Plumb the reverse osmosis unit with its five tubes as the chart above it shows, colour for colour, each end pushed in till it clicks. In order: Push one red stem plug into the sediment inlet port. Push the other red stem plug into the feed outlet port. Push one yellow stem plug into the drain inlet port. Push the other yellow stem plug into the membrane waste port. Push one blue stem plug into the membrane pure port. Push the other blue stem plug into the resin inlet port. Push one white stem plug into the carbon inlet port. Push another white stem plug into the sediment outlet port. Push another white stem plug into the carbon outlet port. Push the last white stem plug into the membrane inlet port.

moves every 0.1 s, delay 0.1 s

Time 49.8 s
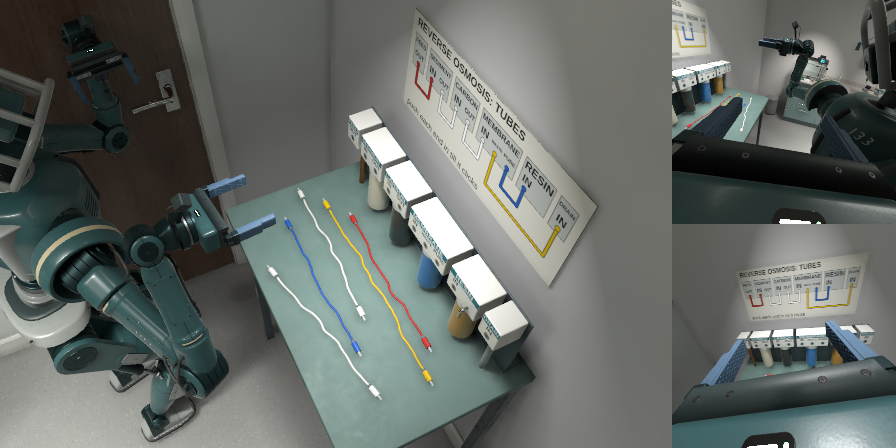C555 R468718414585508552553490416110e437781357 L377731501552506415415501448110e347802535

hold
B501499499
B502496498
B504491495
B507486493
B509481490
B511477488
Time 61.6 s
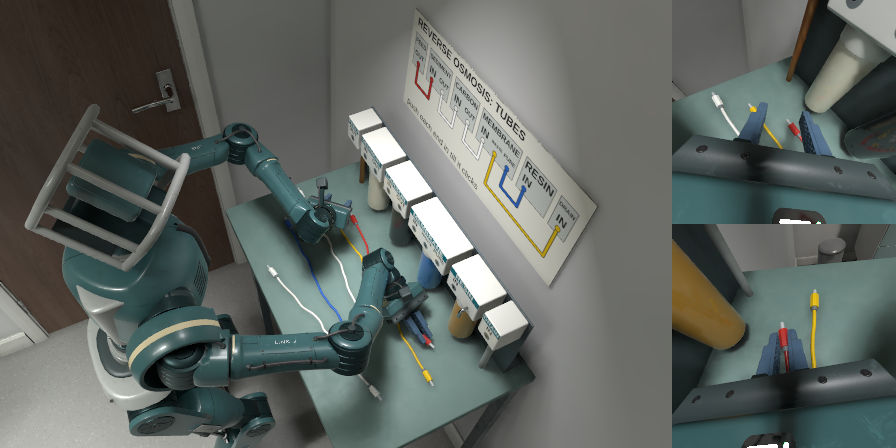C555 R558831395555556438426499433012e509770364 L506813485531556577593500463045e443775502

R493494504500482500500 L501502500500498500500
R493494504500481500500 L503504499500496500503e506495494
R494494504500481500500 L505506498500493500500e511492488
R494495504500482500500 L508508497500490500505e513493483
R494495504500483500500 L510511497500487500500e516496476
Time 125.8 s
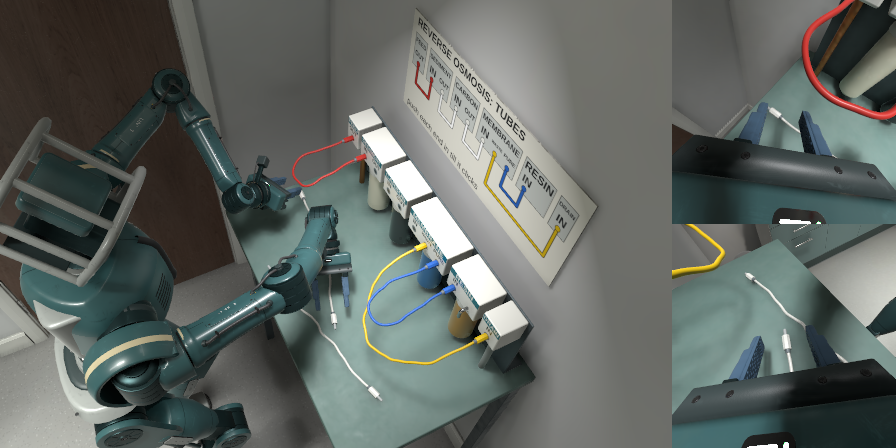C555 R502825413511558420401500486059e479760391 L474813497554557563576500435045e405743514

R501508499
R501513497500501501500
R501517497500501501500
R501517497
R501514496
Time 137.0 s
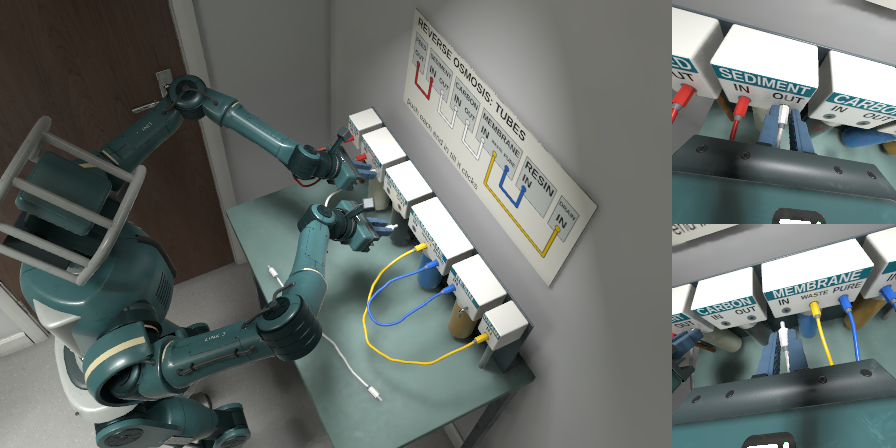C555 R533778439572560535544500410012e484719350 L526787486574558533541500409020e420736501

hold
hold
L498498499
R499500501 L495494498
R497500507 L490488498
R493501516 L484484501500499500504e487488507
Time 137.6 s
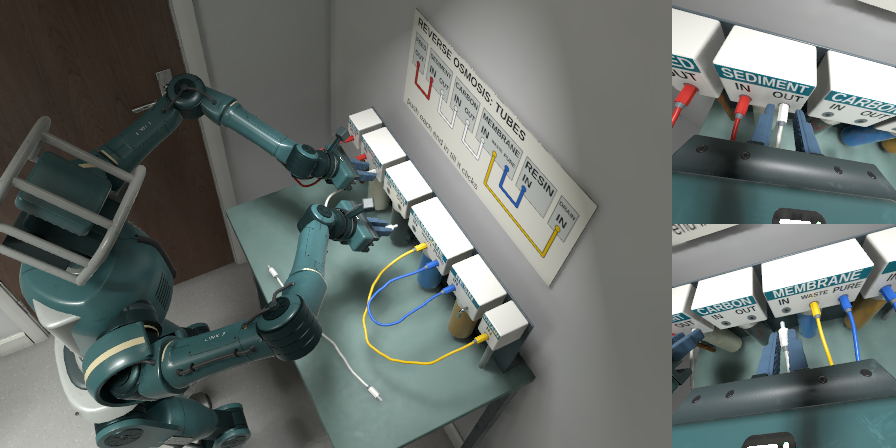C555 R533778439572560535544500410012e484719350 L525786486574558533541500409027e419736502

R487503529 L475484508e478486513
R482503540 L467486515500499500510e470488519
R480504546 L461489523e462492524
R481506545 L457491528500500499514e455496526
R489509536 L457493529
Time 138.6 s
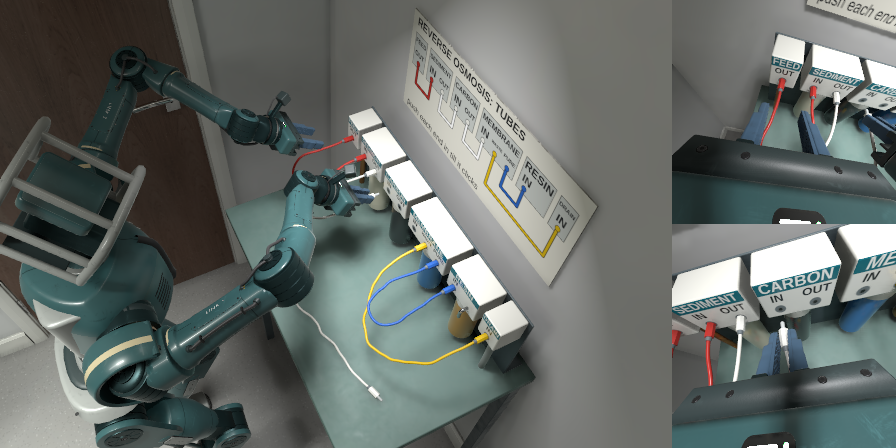C555 R525786468572559536545500410012e481727378 L491774504575557535542500409042e384732520

R502500500
L500500500
hold
R500500501
hold
R500500500
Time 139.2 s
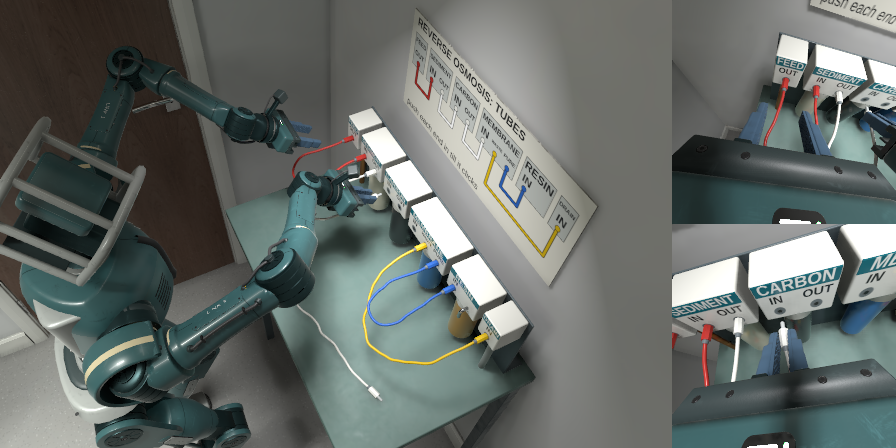C555 R526786469572559536545500411012e481728378 L490774505575557535542500409045e383732520

hold
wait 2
R503500502
R506499503500501500500
R507499504
R507499504
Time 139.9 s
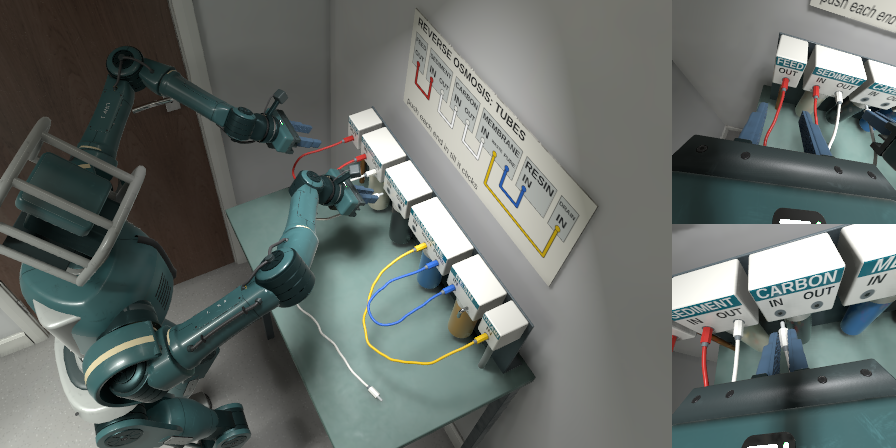C555 R528786469572559536544500410012e481729379 L490774505575557535542500409045e383732520

R506500504
R506500503
R507500503
R507500503
R508500503
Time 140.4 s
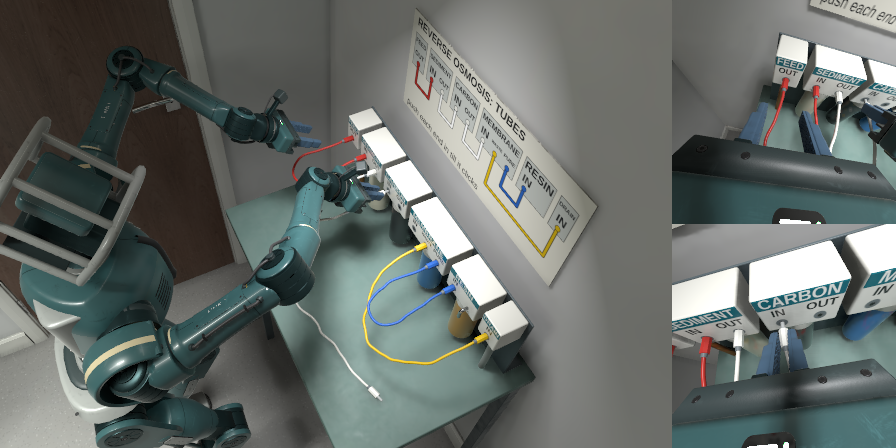C555 R531786471572559536544500410012e481731381 L490774505575557535542500409045e383732520

R509500504e498502506
R510500504
R511500505
R513500505
R512500505
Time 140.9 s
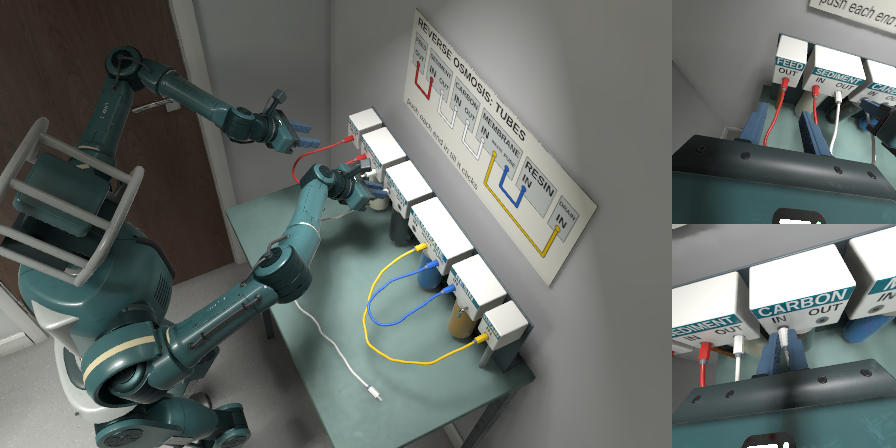C555 R533786472572560535544500410012e480732383 L490774505575556535542500409045e383732520

hold
hold
R506499502
R502499500
R500499499
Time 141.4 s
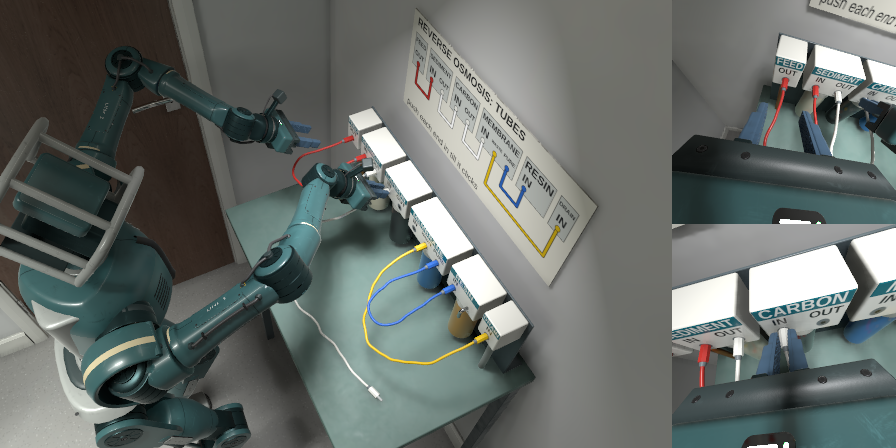C555 R534786473571561535544500410012e480732383 L490774505575557535542500409045e383732520

R499499499
hold
hold
R499499499500500500515
hold
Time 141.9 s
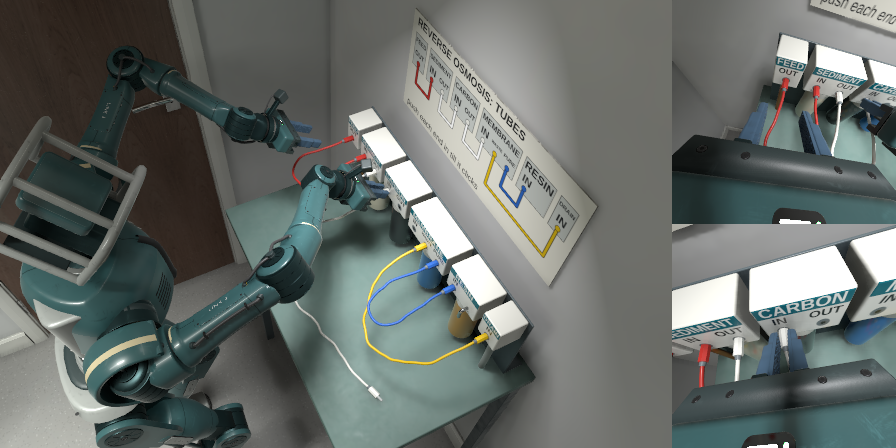C555 R534786473572560536544500410012e480732382 L490774505575557535542500409045e383732520

hold
hold
R499499500
R497496499
R493491496 L500500499
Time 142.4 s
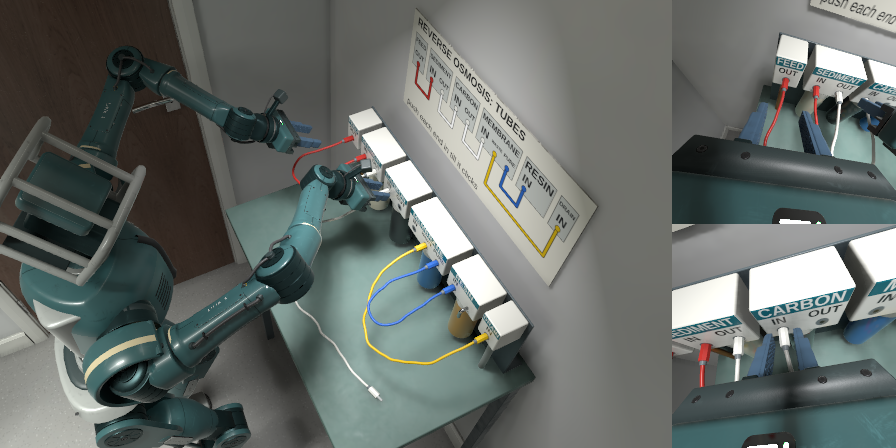C555 R533786472572560536544500410027e480731382 L490774505575557535542500409045e383732520

R489486492 L501500498
R484483485500500499507 L503500494
R478484475500501499500 L506501489500499501500e512494495
R475487468500501499514 L508502484e516492493
R474490464500501498500e498476471 L510502481e518494492
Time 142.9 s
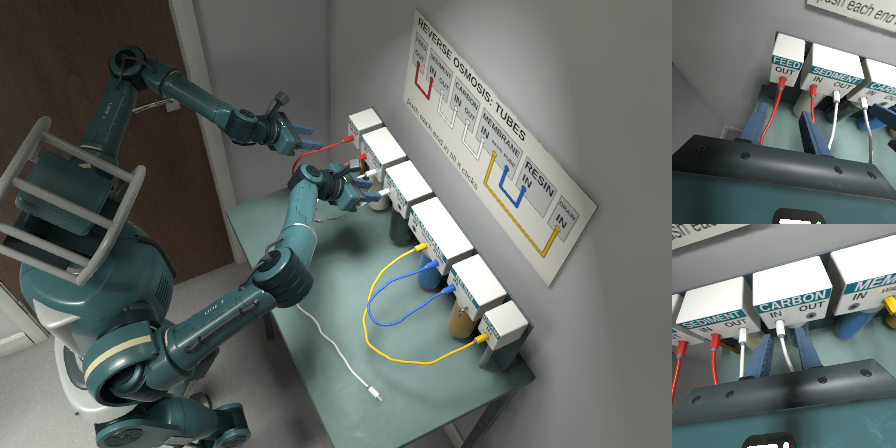C555 R526779466573559535544500410034e480723375 L492774502574557535543500410045e386731519

R478494468e497481475 L509502483e516496493
R484496477 L506501488
R491499487500500500500 L503501493
hold
R500500499500500500503
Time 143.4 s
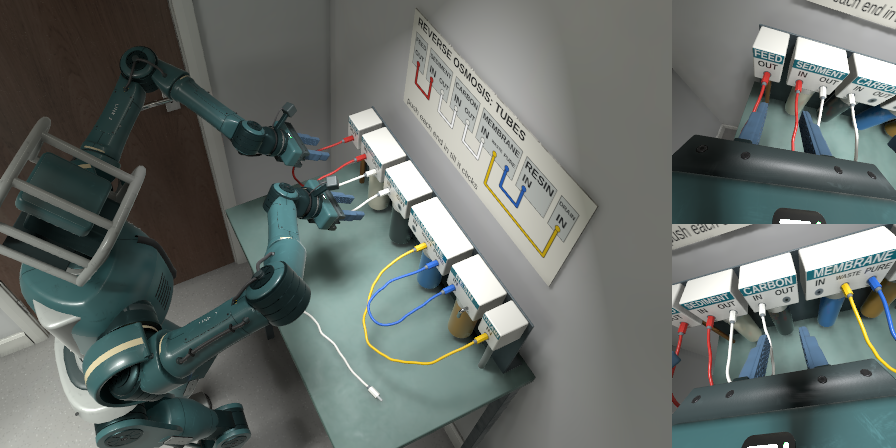C555 R516775452574557535543500410042e480715363 L495775495574557536543500410045e393729516

L500500500
R500500500
hold
hold
B497497500
B489491500
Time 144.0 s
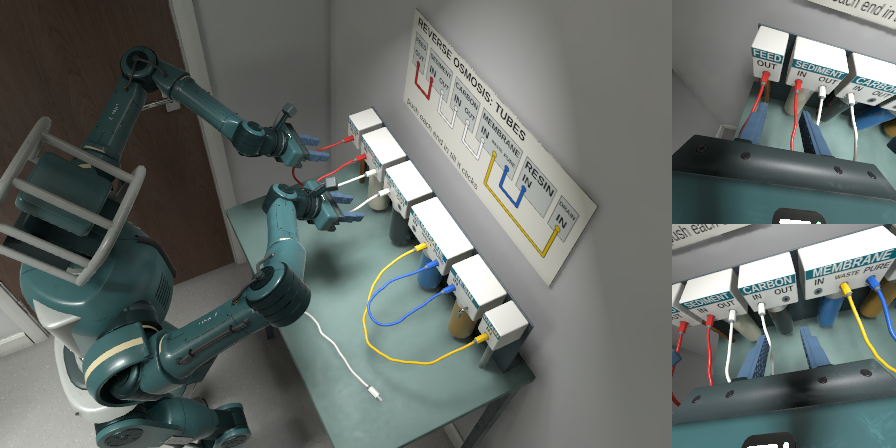C555 R516775451574557535543500410045e480715363 L495775495574557536543500410045e393729516

B480483499
L499498498500499500500 B473477499
B471476499
B476480500
B486488500
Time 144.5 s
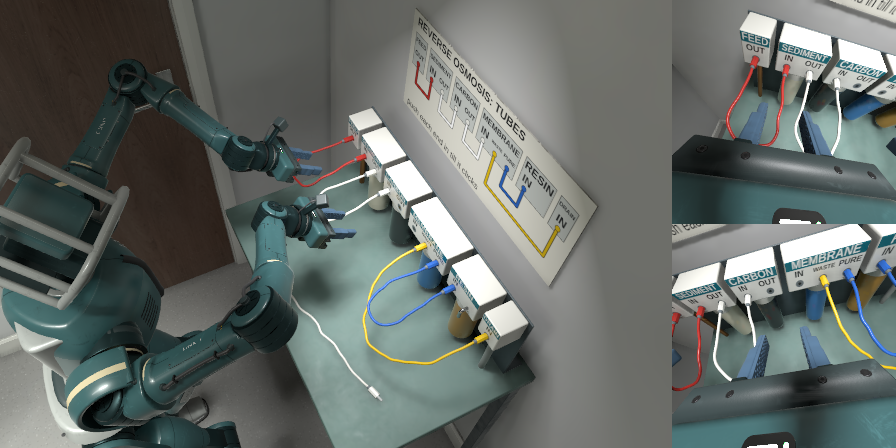C555 R510775438574557535543500410045e474715350 L490775482573558536544500410045e388729503

hold
L501502502
hold
hold
hold
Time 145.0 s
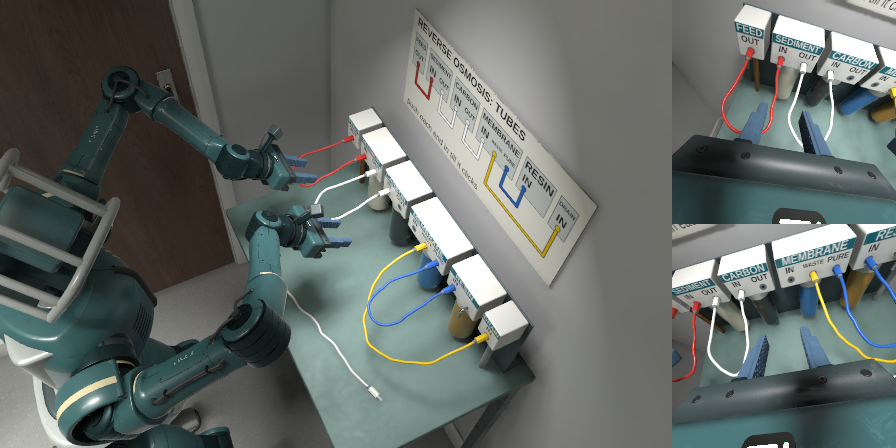C555 R509775434574557535543500410045e472715346 L488775478573558536544500410045e386729499

hold
hold
R501502496500501500500 L499501498500498500500
R501505490500502500500 L497503495500496500500
R503510481500504500500 L495506490500492500500
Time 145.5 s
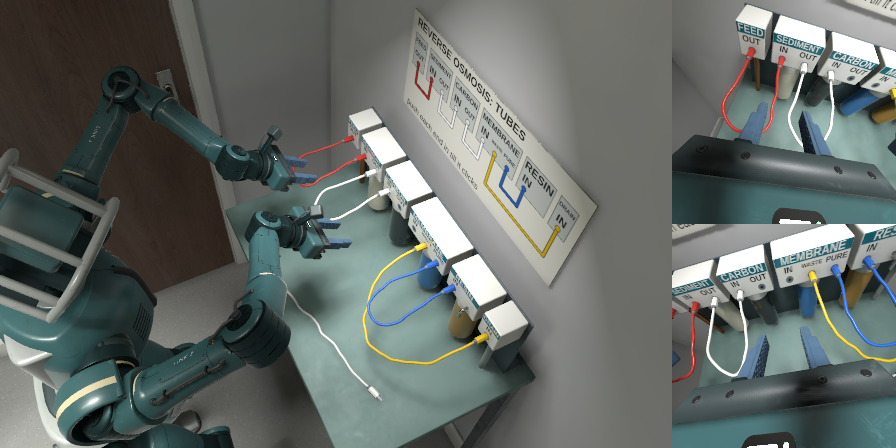C555 R509776433575557534542500409045e472715345 L488776477573558537545500411045e386729499

R505513473500506500500 L493508486500489500503
R506517464500508501500e504502485 L491510482500485500500
R506521459500510501500 L488512480500482500500
R507522457500510500500 L487514479499481501500
R507522457500510500500 L488515479499481501500
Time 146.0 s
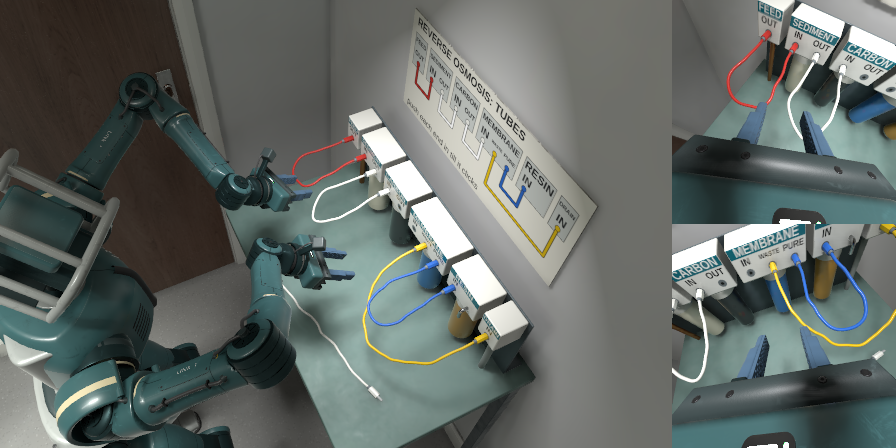C555 R511784416578557524529500404045e475716338 L483781469561558554566500425048e397727493

R507520458500509500500e510515476 L489516480500480500500e534502473
R506518462500508501500e510518476 L489518481500480500504e532505472
R505517466499508501500 L490520484500481501500
R505516469499507500500e505514482 L490523485499481501503e527509473
R505514473500507500500e505514482 L491524486499481500500e524503469
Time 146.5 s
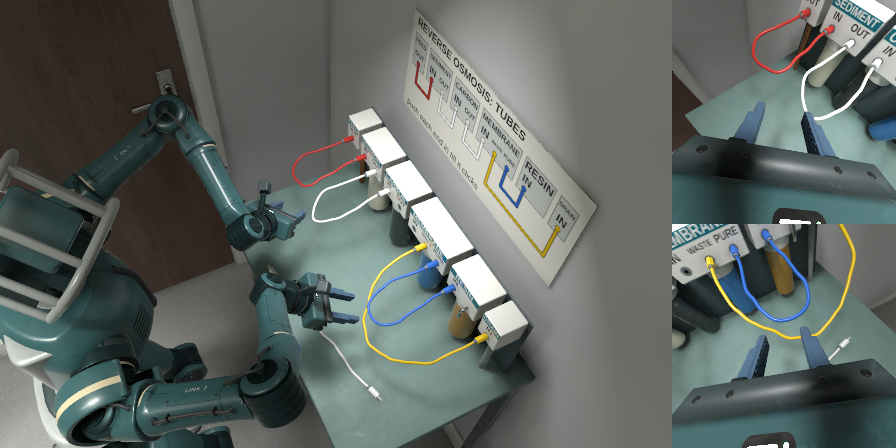C555 R514795395581558512514500401045e479723326 L477791459537559572589500454053e415730479

R504513473500506500500e504516482 L492524486500481500500e522504469
R504513474500506500500e503514482 L492524487499481500500e520506469
R504513475500506500500e503515482 L492524488499481500500e518511473
R504513474500506500500e502514482 L492525487499481500500e516515475
R504513474500506500500e501515481 L492525486499481500504e515515474
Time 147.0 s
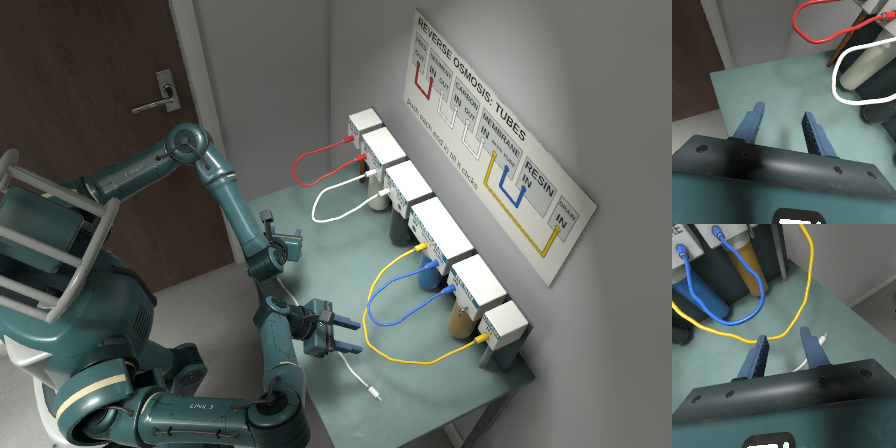C555 R517802381581558503503500400045e481732316 L472804452510560580599500488053e426734463

R504513474500506500500e500515481 L492525487499481500500e513518477
R504513474500506501500e499516480 L492525487499481500500
R504513474500506501500e498514481 L492525487499481500500
R504513474500506500500e497515481 L492524487500482500500
R504512476500505500500 L493522488500484500500
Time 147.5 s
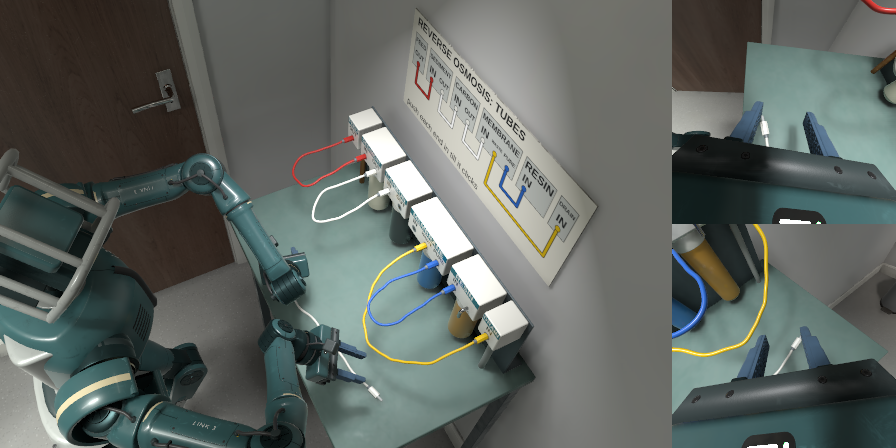C555 R519809367581559494492500400045e481740305 L468817445481561577597500524057e433745452

R503510480500505500500 L494519490499485500503
R502507485500504500500 L495514492499488500500
R502505489e498508493 L497510494500493500500
R501503494500501500500e499506495 L498505497500497500500
Re500503500
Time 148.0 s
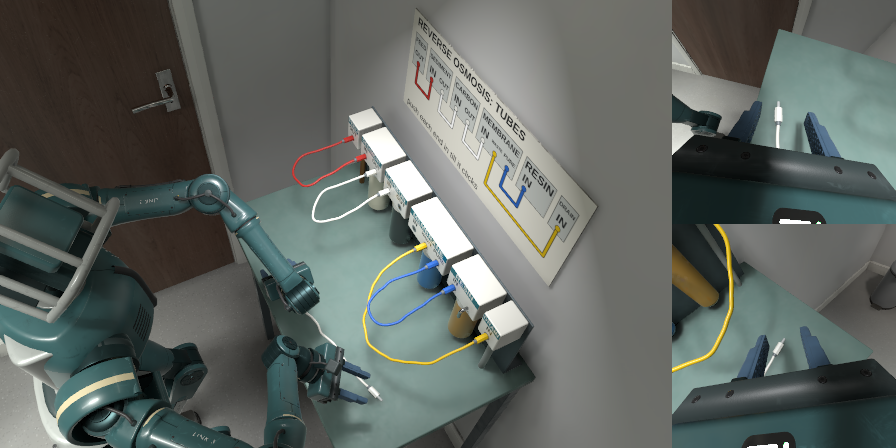C555 R520813358580559488485500401045e479745299 L465825440465561571590500544060e435756446

L500501501
hold
hold
hold
L499503501500501499468
L498508502500502499500
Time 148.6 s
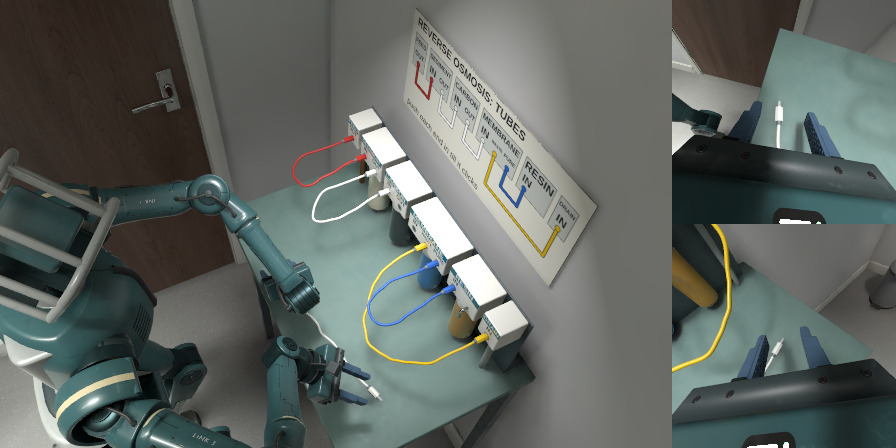C555 R520813358580559488485500401045e479745298 L465825440465561571590500544060e435756446

L497513504500504500500
L496517506501504500500
L496517506501503500500
L497515505500502500500
L499510504
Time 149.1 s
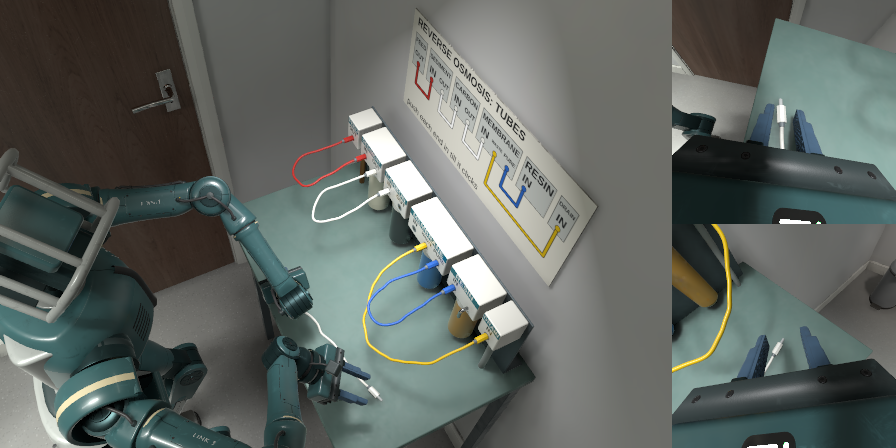C555 R520813358580559488485500401045e479745298 L463833442469561573592499539028e435759447

L499506502500501500500
hold
L500501500
hold
L500500500500500500472
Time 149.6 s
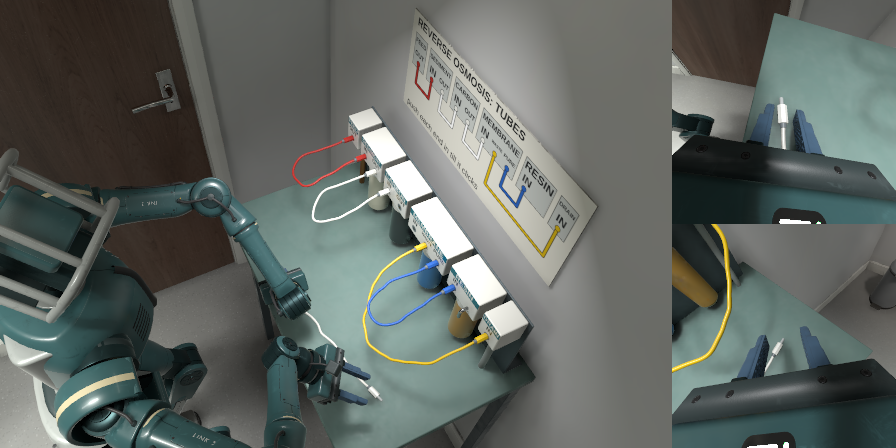C555 R520813358580559488485500401045e479745298 L463835443470561574592499538028e435761448

hold
hold
hold
hold
hold
L500498500
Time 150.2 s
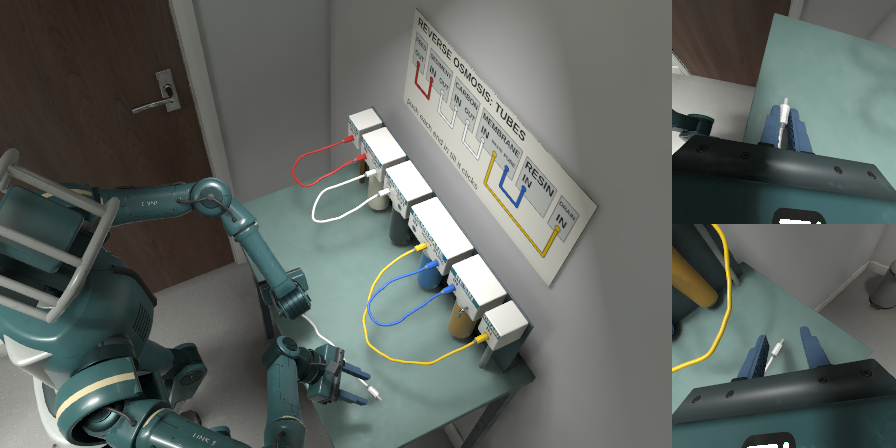C555 R520813358580559488485500401045e479745298 L463835443470561574592499538012e435761448

L500496501
R500500501500501500500 L501494503500503500500
R499501502500503500500 L503491507500507500500
R498502505500505500503 L505491511500511500500
R496504508500508500500 L506493515500515500500
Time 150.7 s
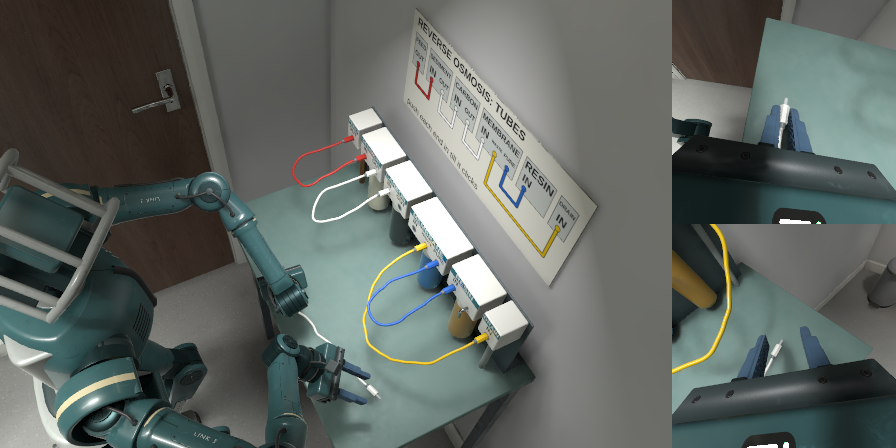C555 R520814358580559486482501402045e480745299 L464832445475561576595499531012e434758450

R495506511500511500506 L507494517500517500500
R494507514499514500500 L508494519500518500500
R493508517499517501503 L508495518500518500500
R491510520500518501500 L508495518500518500500
R489511523500517500504 L507495518501518500500
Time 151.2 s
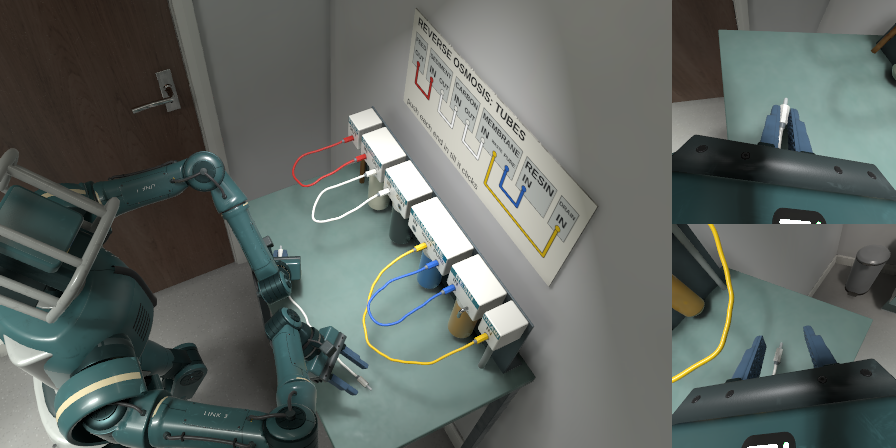C555 R517817366573559466458500409054e485749316 L468829455501561579600499500012e432749457

R487513526500517500500 L507495518501519501500e489491523
R487513527500515500500 L507496517500518501500e487497527
R488512526500513500500e496511540 L507496516500516500500e485501529
R491509520500509500500e496505532 L505497513500513500500e487501523
R494506514500506500500 L503498508500509500500e491501515
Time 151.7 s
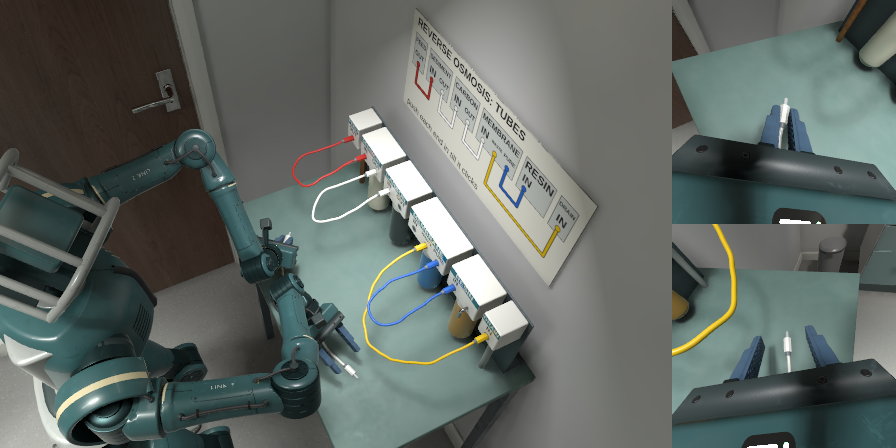C555 R510824379561559447435500424058e486758339 L471827464526561575595500468012e426745470

R497504508501503501503 L502498504500505500500e495501508
R499502503 Le497502505
R500500500500500500500
hold
hold
hold
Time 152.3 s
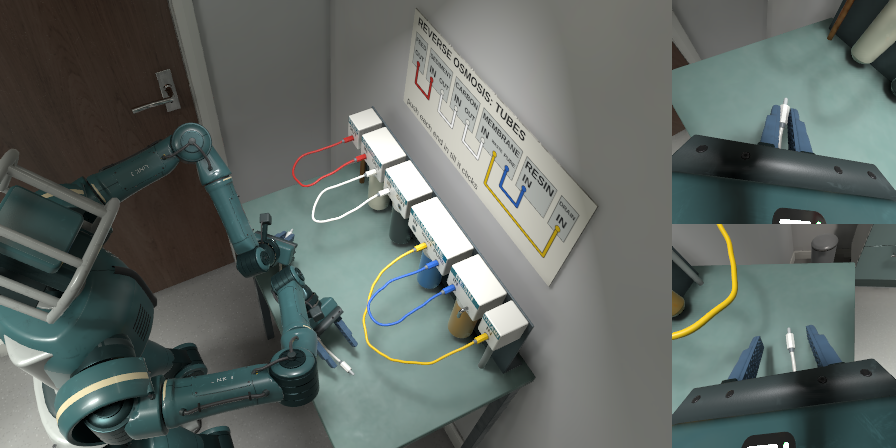C555 R509825382559559445432500427061e484759345 L472826465531561573592500462012e423746475

hold
R500504499500500500464
R500508498
R501513496
R501516496
R501516496
R502513497
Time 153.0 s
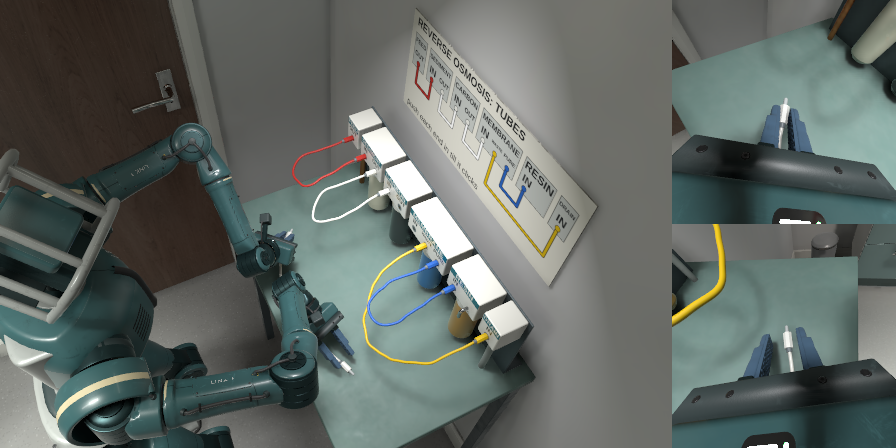C555 R509830381559559445432500427029e484762345 L472826465531561573592500462012e423746475

R502509497
R501505498
R501502499
hold
R500500500
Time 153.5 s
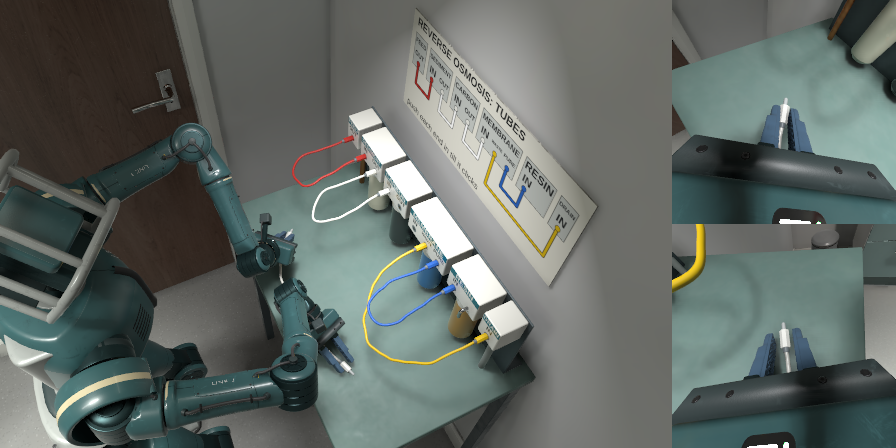C555 R510834379559559445432500427025e484764345 L472826465531561573592500462012e423746474

R499500500501500500475
hold
hold
hold
R501499500
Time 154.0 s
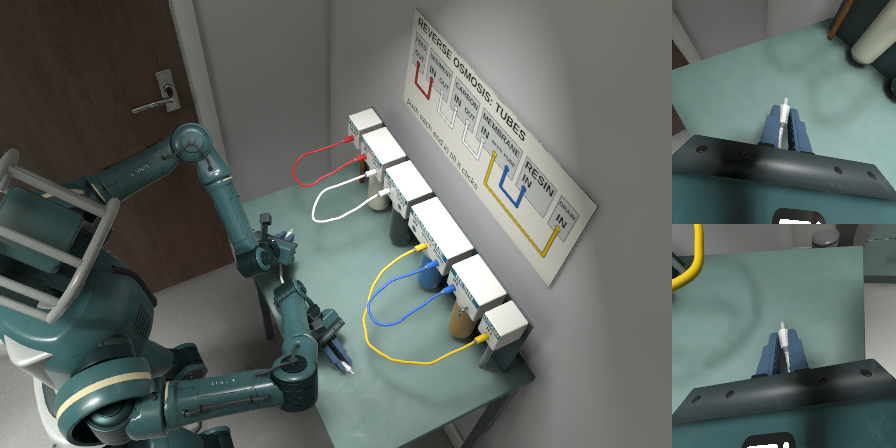C555 R510834379559560445432500427012e484764344 L472826465531561573592500462012e423746474

R501496500 L501498500
R501491500500498500500 L504495499500501500500e499502502
R501481499499495500500 L510489495500504500500e497503505
R502471498499491499500 L517484491500507500500e499498501
R503461497500487500500 L526478487500510500500
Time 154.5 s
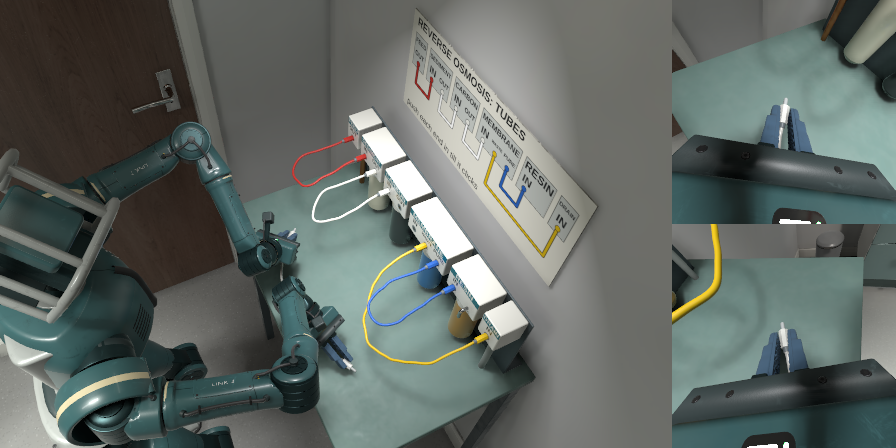C555 R511828379562559448436500423012e485761343 L475823464533561572591500458012e422746475

R504454496500484500500 L534474484500512500500
R505450497500482500500 L538473481500514499500
R505449497500481500500e496462467 L540473480500515499500
R506451498500482500500e493464467 L539473481500515500500
R507453499500481500500 L538473483500514500500
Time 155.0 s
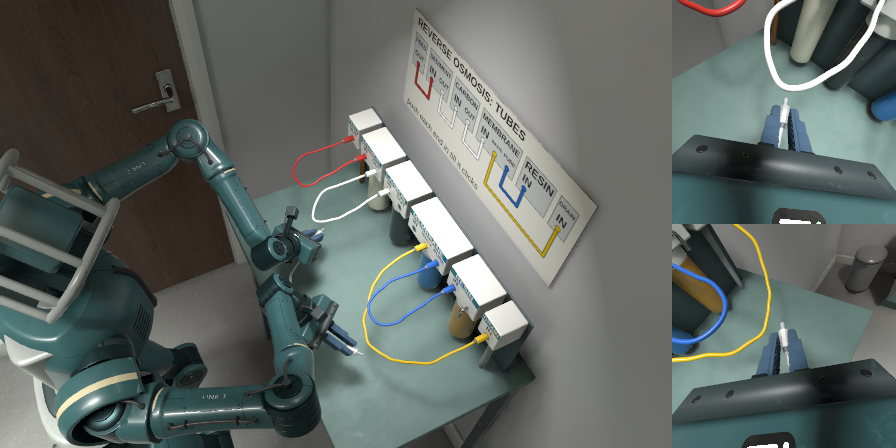C555 R513803378575559471463500407012e485743328 L494810454550561562578500438012e424740471

R511458505500481499500 L535474486500513500500
R516466513500481499500 L532476490500513500500
R524476523500481500500 L528477496500511500500
R530484531500481500500e498495496 L525478501500510500500
R533489535500481500500e500498503 L523478504500509500500
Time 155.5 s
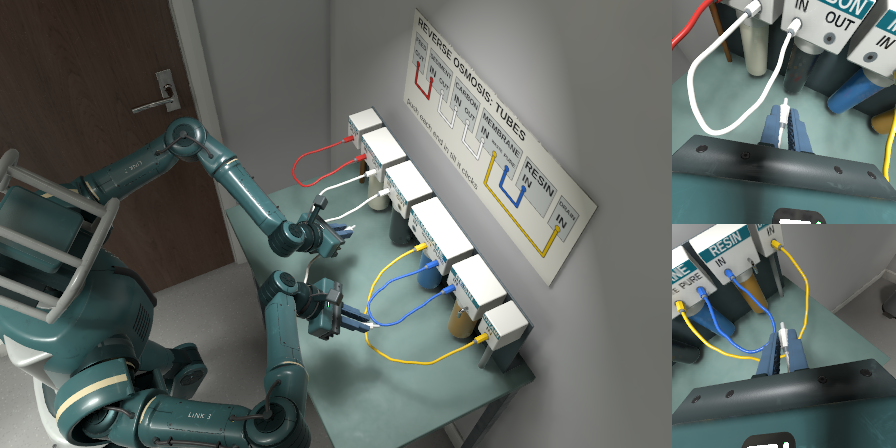C555 R522785385580559498498500400012e481733313 L512796449562561549562500422012e424736468

R534491537500481500500e501500505 L521479505500509499500
R535491539500480500500e503504509 L521478505500509499500
R533492538501481500500e503504511 L521480505500508500500
R529494532501483500500e503504512 L520485505500507500500
R525495527501486499500 L519492505500506500500
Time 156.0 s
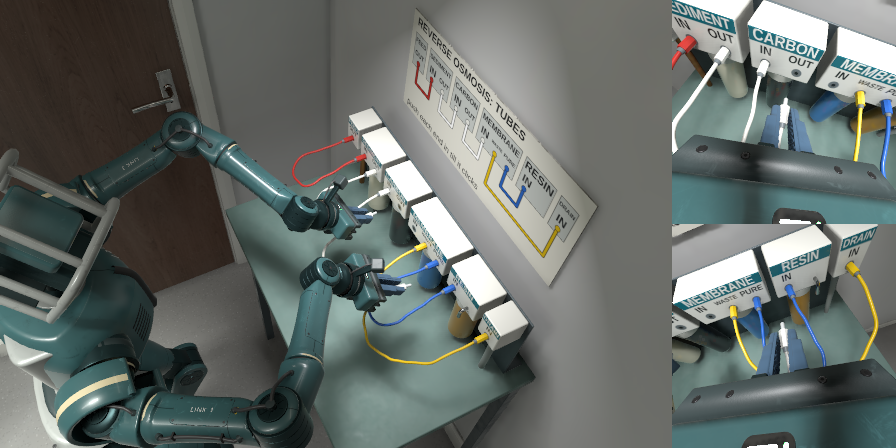C555 R540779404576559526532500405012e482733317 L523785451569560539549500413012e423733469

R517497519500491499500 L517500506500505500500
R509499511500495500500 L514507505
R504499505 L510508504
R501500501 L506506503
R501501500 L504504502
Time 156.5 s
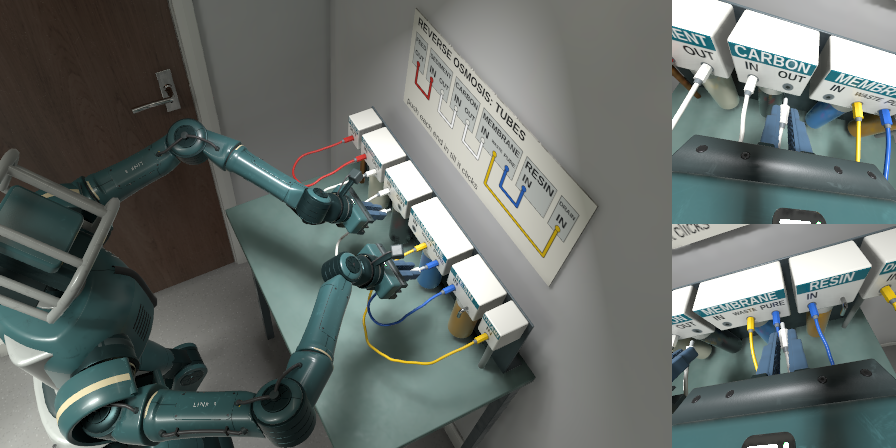C555 R547778411573559535543500410012e483734321 L531786454571561535544500410012e425737467

hold
R502501501 L501500501
hold
L501500500
hold
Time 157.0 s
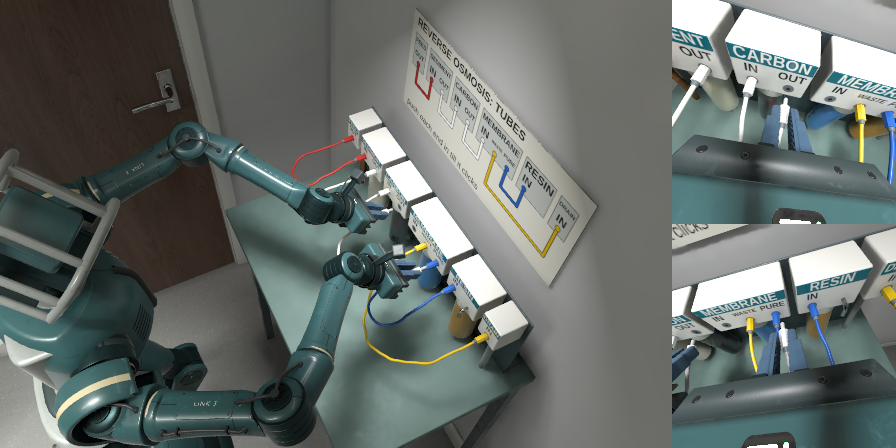C555 R547778411573559535543500410012e483735322 L532787455572560535544500410012e426738467

hold
hold
L502500502500501500500
L506500503
L507501503500502501500
L507501502
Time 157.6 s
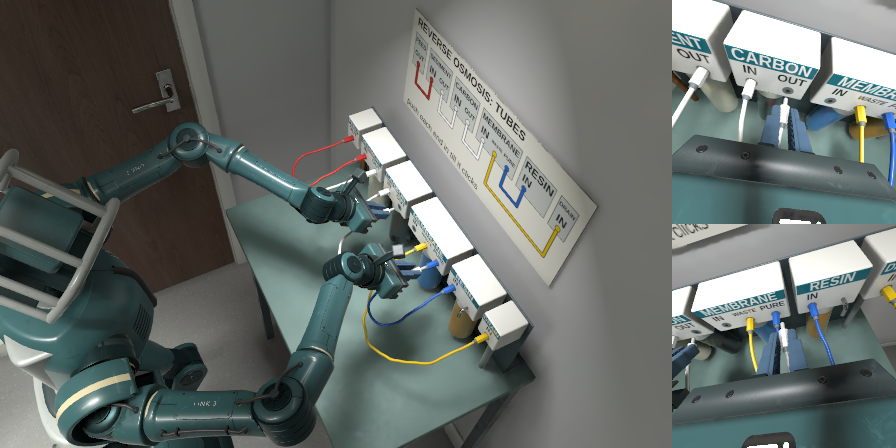C555 R547778411573559535543500410012e483735322 L533787455572561534543500410012e426739466

L507500503499501500500
L507500503
L506500503
L507500503
L508500503
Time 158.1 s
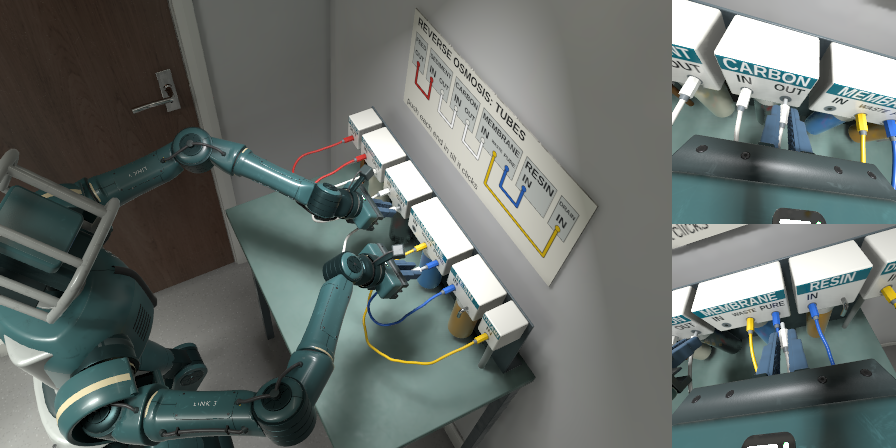C555 R547778411573559535543500410012e483735322 L537787457572561533541500409012e427741465

L508500504
L509500504
L510500505
L511501505
L510500505
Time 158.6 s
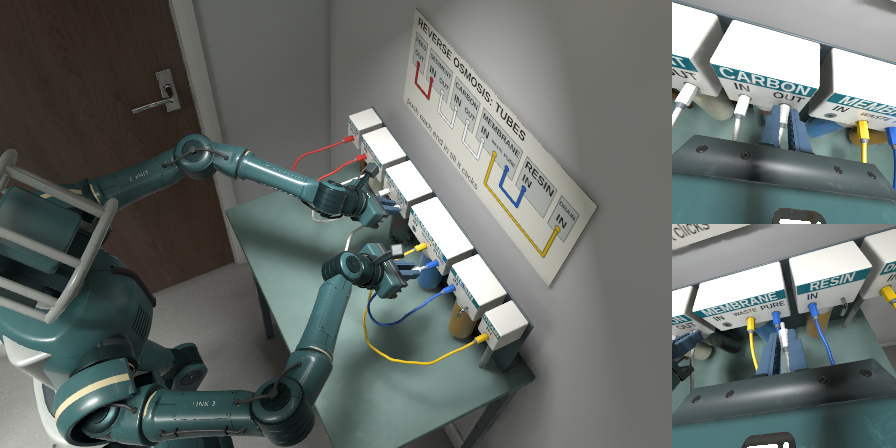C555 R547778411573559535543500410012e483735322 L539787458571562533542500409012e429743462

L511500505
L510500504
L506500503
L502500501
L501500500501501498500
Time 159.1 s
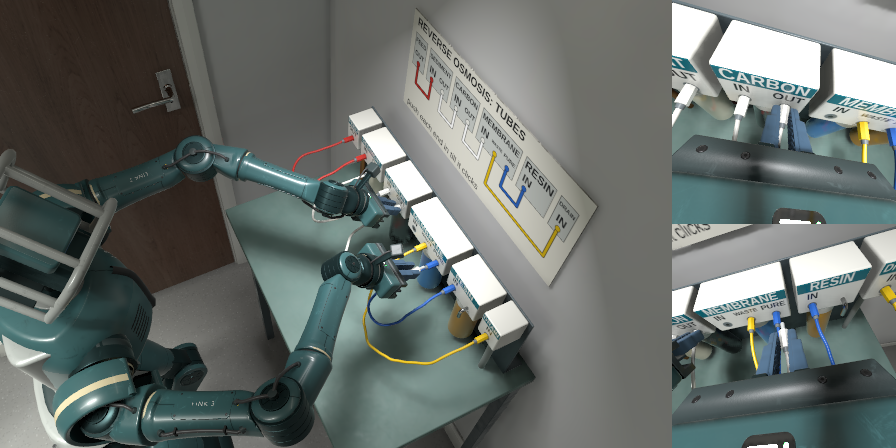C555 R547778411573559535543500410012e483735322 L540787458571563533542500409012e429743462

L500500499e498495501
L500500499
hold
hold
hold
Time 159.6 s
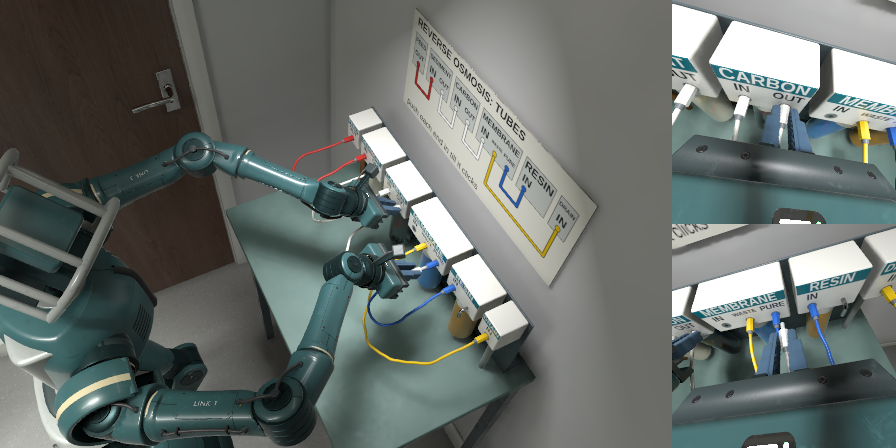C555 R547778411573559535543500410012e483734322 L539787458572561533541500409012e429742462

L499500499500500500515
hold
hold
L500499501
L499498500
L498495499
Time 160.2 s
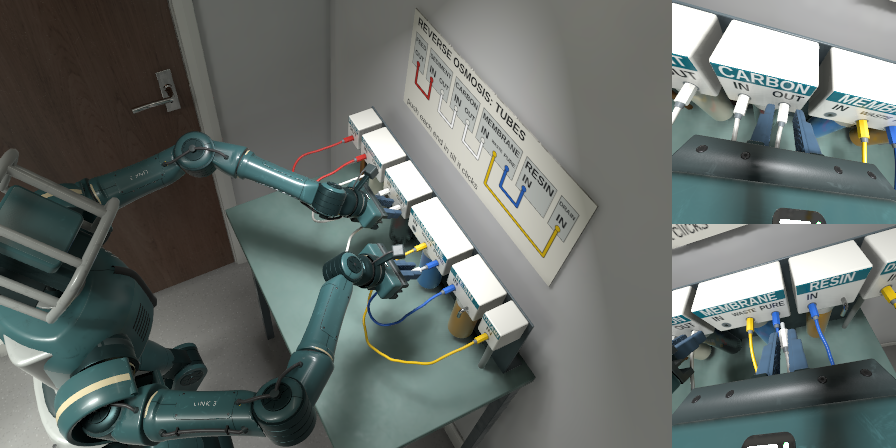C555 R547778411573559535543500410012e483734322 L539787458572561533541500409027e429741463

R498500504 L493490499
R495500510500499500500 L488486499
R489502522 L480484504500500499504
R484503535500500501500 L472484511
R480504544500500501500e499499541 L464486520500499499506
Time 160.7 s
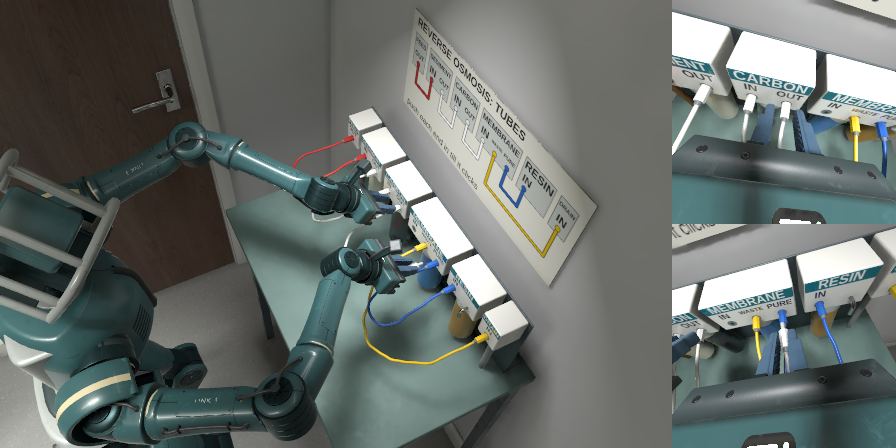C555 R545779416573559535544500410012e483735325 L534782458572561533541500409030e425736467

R480505546e496499542 L458490526501499499500
R485508540500499500500 L456492529501499498505
R494512530 L457492529
R502513519 L463493525500499499500e465491526
R507513510 L471495519
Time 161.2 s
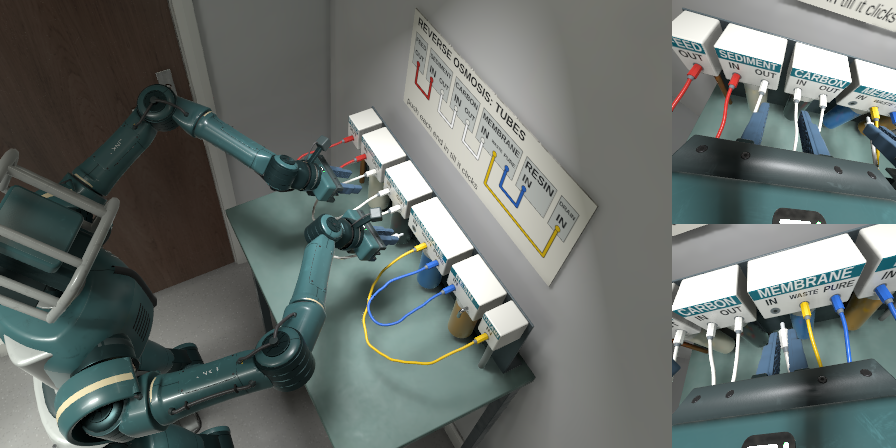C555 R537782437572560535544500410012e482736345 L512776471574558534542500409041e406728486

R507509504500500500500 L483497512
R505505502 L493500506
L498501501500500500503
R501500500
L500500500
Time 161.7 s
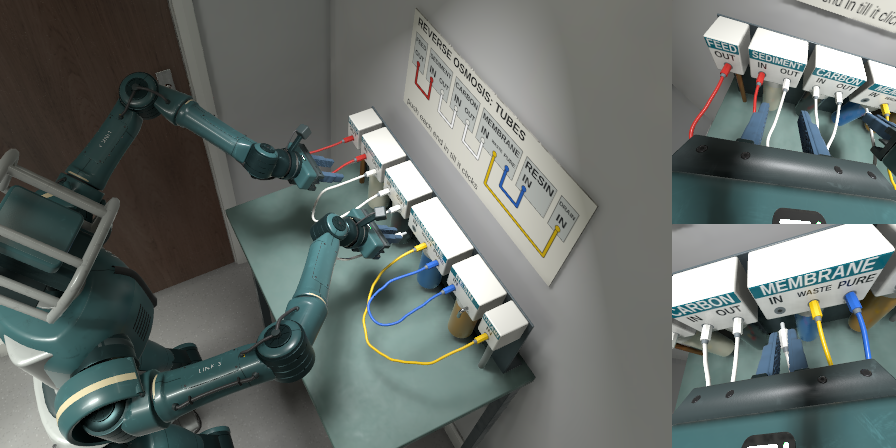C555 R540787440572560536544500410012e482740349 L504774476574557535543500410044e398727492

hold
hold
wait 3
R503499502
R505499503
R505499503500501501500
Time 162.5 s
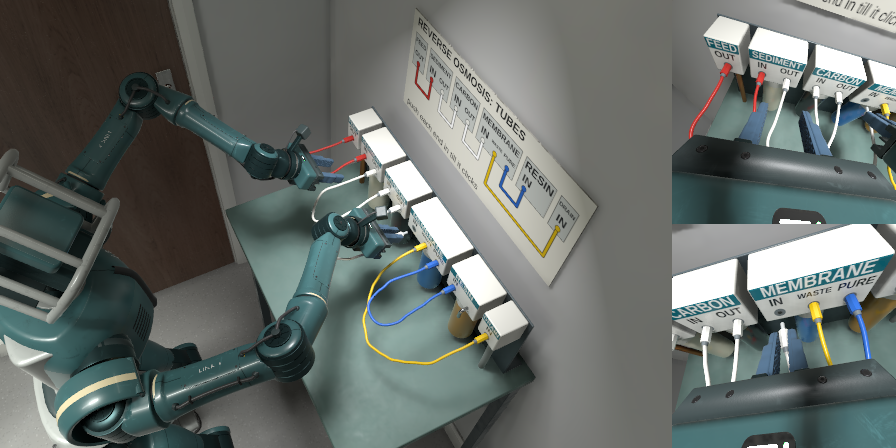C555 R541786440572560535544500410012e482740349 L504774476574557535543500410044e398727492

R505499503
R505500504
R505500503
R505500503
R506500503
